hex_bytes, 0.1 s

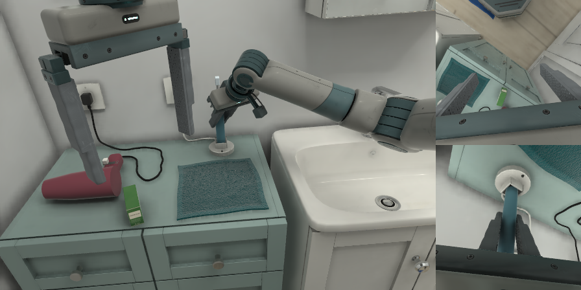R -24 401 813, -34 76 55, -85 0 -52, 26. L -104 188 322, 0 100 0, -67 0 -74, 128. Camera 500, -3 51 86, 100 6 0

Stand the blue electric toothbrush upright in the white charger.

8157FC818800800800DFC800800800800800800000
